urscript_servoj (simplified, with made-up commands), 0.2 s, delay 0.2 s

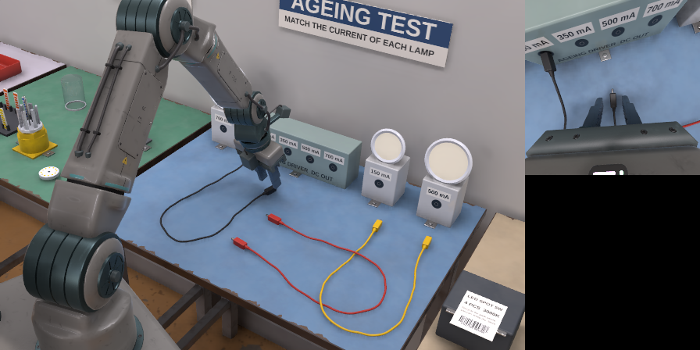R joints -34 41 -9 101 -3 19 22, 602 245 40, 34 4 -94, 14 -99 1, 34. Torso joints 487. Base. Camera -138 -690 843, 51 66 -55, 80 -60 2
servoj([-0.5888, 0.7122, -0.1627, 1.7695, -0.0512, 0.3359, 0.3872])
rq_move(176)
set_torso([0.487])
set_base([0.000, 0.000, 0.0000])

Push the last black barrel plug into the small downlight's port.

servoj([-0.5991, 0.7621, -0.1744, 1.7768, -0.0457, 0.2755, 0.4075])
set_base([0.000, 0.000, 0.0001])
